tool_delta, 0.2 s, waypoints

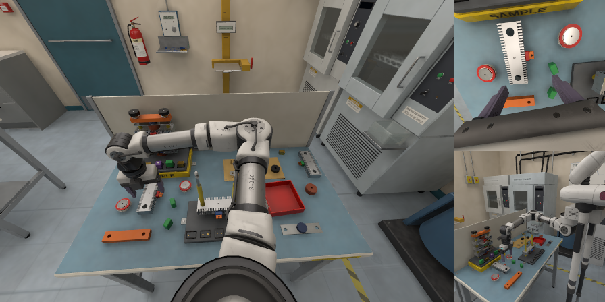R -292 534 343, -1 100 1, 98 1 18, 90. Base. Camera 645, 0 69 72, 100 0 0

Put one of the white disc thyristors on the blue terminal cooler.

R507436503501500507500 B500500500
